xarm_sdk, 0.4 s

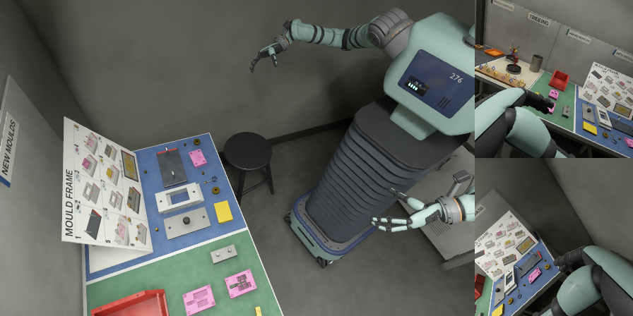R 314 -486 1071, 66 71 -26, 60 -70 -39, 81, tips 13 -10 103, 18 89 104, 3 90 105. L 428 161 1098, 21 -87 -44, -94 -30 14, 81, tips 13 10 103, 18 -89 104, 3 -89 105. Base. Camera 916 187 1682, -35 -47 -81, -83 55 4
right.set_servo_cartesian([314.1, -486.5, 1070.6, -123.1, -62.1, -13.1])
right.set_gripper_position(850)
right.move_thumb(12.6, -10.3, 103.3)
right.move_index(17.8, 89.0, 104.3)
right.move_middle(3.4, 89.6, 105.3)
left.set_servo_cartesian([427.9, 161.1, 1098.4, 162.2, -62.2, -56.5])
left.set_gripper_position(850)
left.move_thumb(12.7, 10.3, 103.3)
left.move_index(17.8, -89.0, 104.3)
left.move_middle(3.4, -89.5, 105.3)
base.move(0.0, 0.0, 0.0)

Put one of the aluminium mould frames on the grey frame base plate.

right.set_servo_cartesian([323.5, -482.8, 1069.7, -123.7, -61.7, -12.5])
left.set_servo_cartesian([437.5, 164.9, 1093.9, 161.2, -62.0, -55.6])
base.move(87.8, 10.9, -3.5)
